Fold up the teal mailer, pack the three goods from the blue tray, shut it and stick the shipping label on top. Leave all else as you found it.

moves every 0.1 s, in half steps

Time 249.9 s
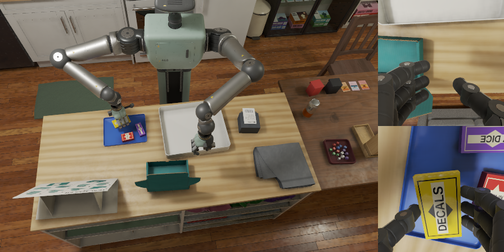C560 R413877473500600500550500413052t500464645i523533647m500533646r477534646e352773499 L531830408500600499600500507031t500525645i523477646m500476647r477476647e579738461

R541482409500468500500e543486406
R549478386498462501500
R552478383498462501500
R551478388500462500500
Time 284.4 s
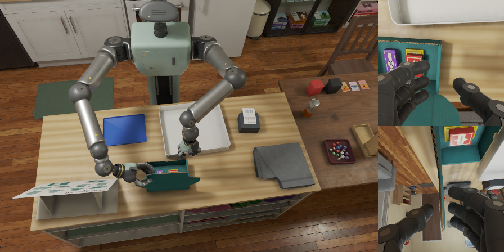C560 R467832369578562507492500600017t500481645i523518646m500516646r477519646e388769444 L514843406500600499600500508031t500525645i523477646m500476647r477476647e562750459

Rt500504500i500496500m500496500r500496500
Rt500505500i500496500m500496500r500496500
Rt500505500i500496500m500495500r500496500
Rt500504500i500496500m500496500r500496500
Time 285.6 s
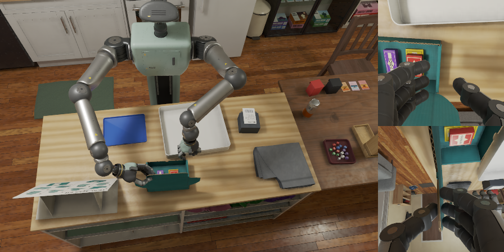C560 R467832369578562507492500600000t500490645i523507647m500507646r477507646e388769444 L514843406500600499600500508031t500525645i523477646m500476647r477476647e562750459

Rt500522489i500491495m500489496r500492496
Rt500523488i500489495m500489495r500490495
Rt500521489m500488495r500489495
Ri500489495
R500498503
hold
R501498504497500500500
R500502510484500499500
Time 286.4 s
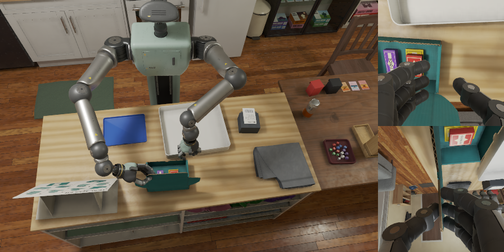C560 R467832369578562506492500600000t500492644i523507646m500507646r477507646e387769444 L514843406500600499600500508031t500525645i523477646m500476647r477476647e562750459

R499504516470500496500
R497506517466500497500
R499506516463500497500
R499508516463500497500e453504524
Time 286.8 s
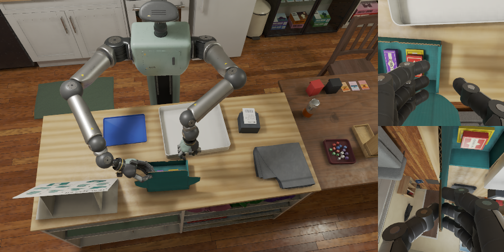C560 R466832372580560492492524597000t500492644i523508647m500507646r477506646e376770449 L514842406500600499600500508031t500525645i523477646m500476647r477476647e562750459

R499510516463500497500i500486494m500488494r500492496
R499510516463500497500
R500512514462500498500
R499514513462500498500i500485493r500495497
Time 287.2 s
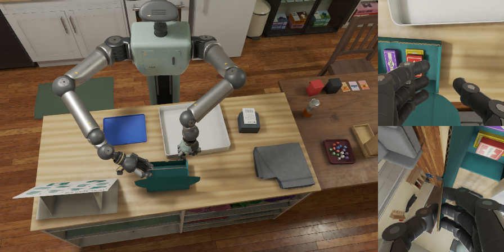C560 R466833374581553476493549587000t500491645i523509647m500506646r477504645e366771455 L514843406500600499600500508031t500525645i523477646m500476647r477476647e562750459

R499516513463500497500
R499516513463500497500
R499518513463500497500
R500518510463500497500
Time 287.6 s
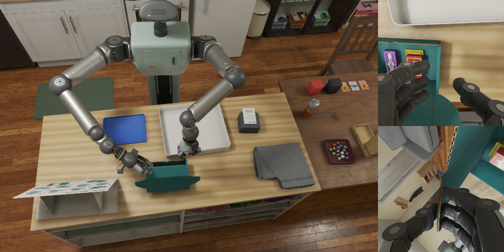C560 R466834376582543463494571570000t500491645i523509646m500506646r477505645e360775459 L514842406500600499600500508031t500525645i523477646m500476647r477476647e562750459

R500520510462500498500
R500520510463500499500e495524503
R500520510463500499500
R500520507463500497500
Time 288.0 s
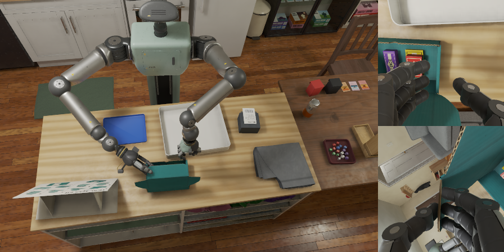C560 R466836378583530453496588548000t500491645i523508646m500506646r477505645e357781461 L514843406500600499600500508031t500525645i523477646m500476647r477476647e562750459

R499522506463500497500
R499520506464500498500
R501520504464502498500
R501520504463502497500
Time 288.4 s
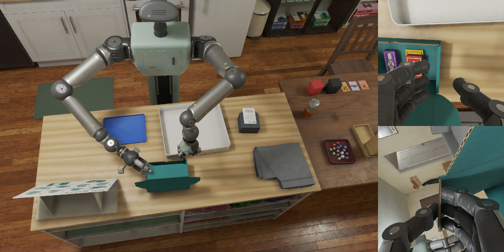C560 R466839379584514447498597524000t500491645i523508646m500506646r477505645e358789461 L514842406500600499600500508031t500525645i523477646m500476647r477476647e562750459

R501522504462500498500t500521488r500495498
R501520502462500498500
R500520500464500498500
R500520500464502498500
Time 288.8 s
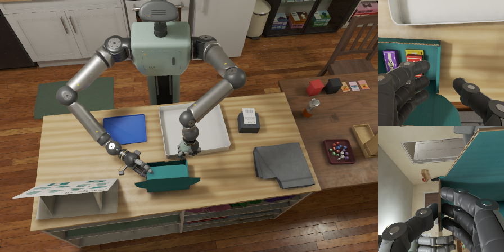C560 R466842379584497446501600496000t500491645i523507646m500506646r477506645e361798460 L514842406500600499600500508031t500525645i523477646m500476647r477476647e562750459

R500518500466502497500e532548490
R501512502477500499500e526530489
hold
hold
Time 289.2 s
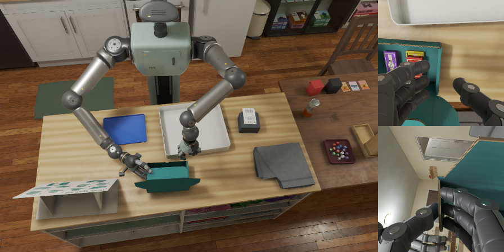C560 R466844379584488447502598480000t500492645i523507646m500506646r477506645e365804459 L514843406500600499600500508031t500525645i523477646m500476647r477476647e562750459

R500502503
R500500503503502500500t500516492i500491496m500491496r500495499 L503498500498504501500t500501500i500499500m500499500r500499500
R500494500518502502500t500506498i500497499m500497499r500498500 L514496482493528505500
R500486500535500505500t500499500i500501500m500501500r500500499 L529492465488554511500
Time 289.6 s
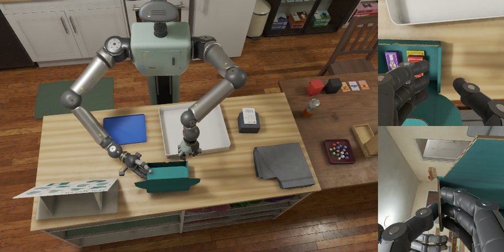C560 R466843379584491446502599486000t500491645i523507646m500507646r477507646e364802459 L515842404499600497600501498032t500526645i523476646m500476647r477476647e564750460

R501482502545500505500r500500499 L536490457485566513500
R503482500548500505500i500501500m500501500r500501500 L538490456485568513500
R503482500545498505500t500500499i500501500m500501500r500502500 L534490458485568513500e523498511
R502480499545498505500t500498499i500503500m500503500r500504500 L535492456485568513500e516498508
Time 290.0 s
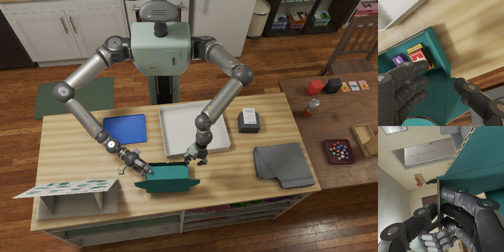C560 R466840378584512447499598520002t500488645i523509646m500508646r477508645e358791461 L522840394485598490586508450033t500526645i523476646m500476647r477476647e571750463

R502480499545500505500t500494499i500507500m500507500r500508500 L535492456485566513500
R495480503542500504500t500498499i500502500m500502500r500503501 L533490457485566513500
R465472520532500504500t500496499i500504500m500504500r500504501e476456522 L533490457484568512500e494522487
R435464534521500505500t500494500i500506501m500506501r500506501e457458543 L533490457484568512500e479530478
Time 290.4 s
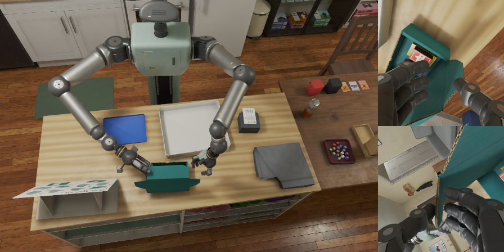C560 R463836379583530453496587548010t500484644i523513646m500512646r477513646e354781464 L530839383470595491549507413033t500526645i523476646m500475647r477476647e572751463

R429472524527502510500t500491500i500509500m500510500r500510500e466456539 L530492456485566513500e461532469
R436484504541508520500t500491500i500510500m500510500r500511500 L529490458485564513500
R456498482549510527500t500494500r500507500 L519494474490540507500
R469506470552512529500 L509498491
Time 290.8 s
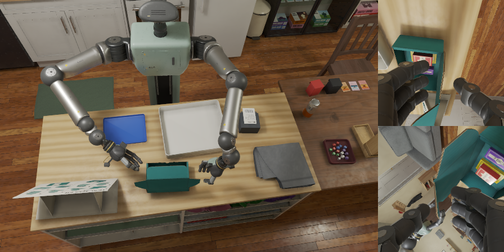C560 R448833381576552460490570570030t500475644i523523646m500523646r477524646e350770469 L535837375460591497509501400033t500526645i523476646m500475647r477476647e564756458

R477508465554512531500 L504498502498502501500
R477508465552514532500
R476510466552514532500
R476512466551514530500
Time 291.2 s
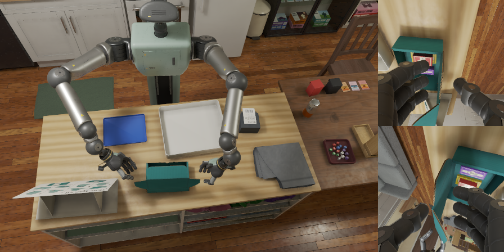C560 R442836373558579479486534593032t500474645i523525647m500524646r477524646e367759457 L535837375459591497508500400033t500526645i523476646m500475647r477476647e565756458

R478510466547512528500
R482512471545510525500e656490436
R488508479533508518500
R496498491514504510500
